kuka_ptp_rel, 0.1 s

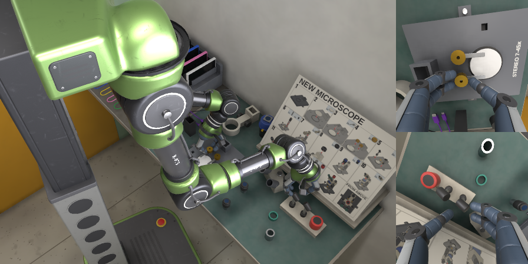R joints -2 4 81 -30 -56 -130, 538 -250 845, 0 0 -100, -79 61 0, 30, tips 0 -24 146, 12 23 147, -12 23 146. L joints -19 6 65 14 -109 21, 383 92 770, 0 0 -100, -100 -4 0, 23, tips 0 21 145, 12 -19 146, -12 -20 147. Torso joints 764. Base. Camera -60 -692 1991, 28 56 -78, 89 -45 0

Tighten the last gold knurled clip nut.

R: GRIP(29.9)
L: PTP_REL {A1 -0.17, A2 0.17, A3 -0.37, A4 -0.53, A5 -0.03, A6 -0.83}
L: GRIP(15.1)
L: SET_thumb({thumb_x 0.0, thumb_y -2.2, thumb_z 0.5})
L: SET_index({index_x 0.0, index_y 2.4, index_z 0.5})
L: SET_middle({middle_x 0.0, middle_y 2.4, middle_z 0.0})
